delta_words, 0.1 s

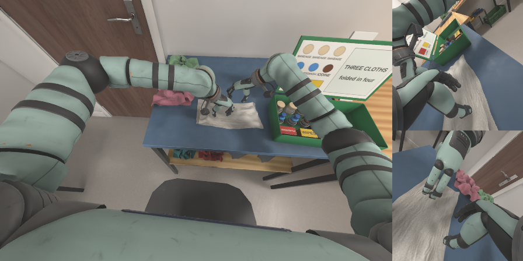R 177 460 403, 3 100 -2, -92 3 39, 44, tips 12 11 104, 17 67 105, 3 68 105. L 100 460 320, -4 100 -1, -98 -4 -20, 44, tips 12 -11 104, 18 -67 105, 3 -68 105. Base. Head 6 54. Camera 1341, -1 88 47, 100 1 0

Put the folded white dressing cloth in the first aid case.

R left 13 down 3 ccw 6 tipleft 1 open 1t500500500i500500500m500500500 L right 14 down 3 near 14 cw 8 tipright 1 open 1t500500500i500500500m500500500 B500500500
